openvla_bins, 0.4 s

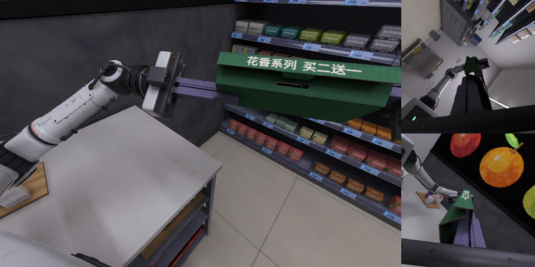R 179 -83 255, -95 -21 24, 28 -92 28, 1. L 61 -70 297, 95 21 -24, 25 -96 14, 1. Base. Head 19 42. Camera 517, 0 -74 -67

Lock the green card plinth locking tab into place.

128 129 129 128 128 128 0 128 127 127 115 125 131 1 128 128 128 128 128
